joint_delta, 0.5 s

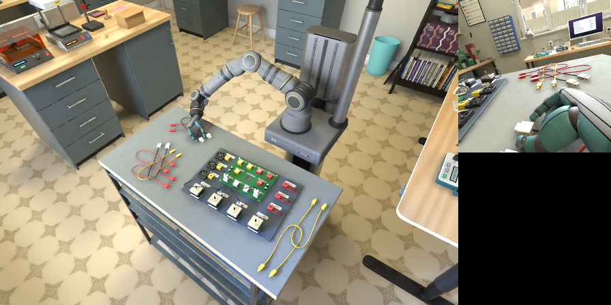R joints 91 63 36 79 35 65 -52, 394 -310 869, 23 82 -52, 96 -27 0, 17, tips 14 19 104, 13 60 105, 5 36 62. Torso joints 510. Base. Camera 1006 405 1758, -51 -45 -73, -62 78 -5

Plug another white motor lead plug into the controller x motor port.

R500500499501499499500490t499506500i500494500m500500500
